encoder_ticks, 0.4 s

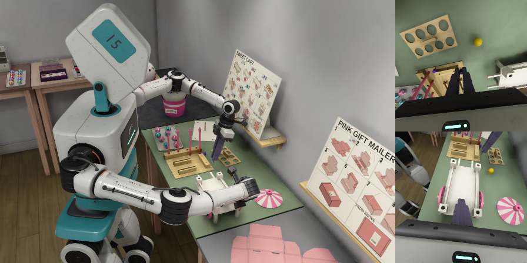R joints 85 16 -104 63 -45 65 -86, 488 34 79, -29 58 -76, 89 45 1, 0. L joints 87 59 -97 88 101 -89 51, 429 339 76, -25 -11 -96, 39 -92 0, 10. Torso joints 367. Base. Camera 481 -1050 1054, -8 85 -52, 99 10 1
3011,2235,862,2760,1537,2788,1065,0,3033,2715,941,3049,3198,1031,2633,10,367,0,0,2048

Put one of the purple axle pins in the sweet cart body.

3007,2232,859,2757,1533,2786,1065,0,3052,2564,956,2971,3228,1015,2720,0,367,0,0,2048
